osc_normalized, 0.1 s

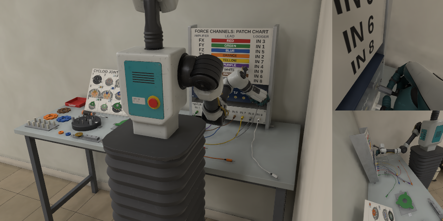R 639 -283 159, 49 1 -87, 1 -100 -1, 3, tips 17 33 106, 18 59 108, 6 42 68, -10 41 61, -21 40 56. Base. Camera -933 -480 736, 84 40 -36, 42 -91 -5

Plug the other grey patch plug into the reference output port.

[0.000, 0.000, 0.000, 0.000, 0.000, 0.000, 0.73, 0.000, 0.000, 0.000, 0.000, 0.000, 0.000, 0.000, 0.003, 0.007, 0.000, 0.000, 0.000, 0.000, 0.000, 0.000, 0.000, 0.000, 0.000]
